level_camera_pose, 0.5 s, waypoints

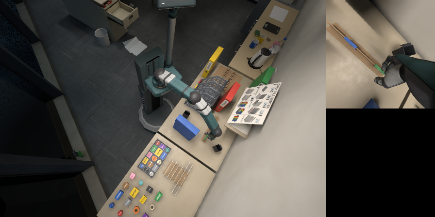R 444 1404 290, -50 80 33, 67 60 -45, 14, tips 16 43 123, 23 72 99, 4 74 105. Base. Camera 2286, 3 93 36, 100 -3 0
R611851322450580533567560455014t500500500i500500500m500500500 B500500500

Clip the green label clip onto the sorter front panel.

R612854318447580530569560461014i500501500m500499500
